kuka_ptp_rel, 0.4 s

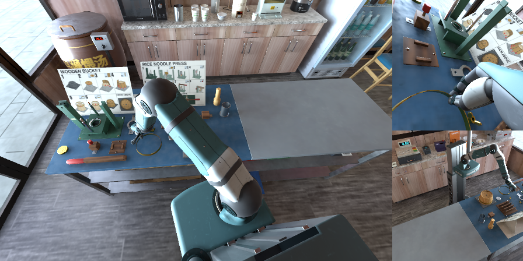R joints -28 53 99 -10 0, 586 299 45, 0 0 -100, 88 47 0, 0, tips 15 41 124, 20 51 124, 8 51 125. Torso joints 654. Base. Head -19 56. Camera 8 150 834, 53 -19 -83, -33 -94 0

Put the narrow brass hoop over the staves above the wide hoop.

PTP_REL {A1 2.06, A2 -12.67, A3 6.56, A4 5.78, A5 -0.21}
SET_thumb({thumb_x 0.4, thumb_y 1.4, thumb_z -1.1})
SET_index({index_x -0.6, index_y 1.3, index_z 0.4})
SET_middle({middle_x 0.3, middle_y -1.4, middle_z -1.1})
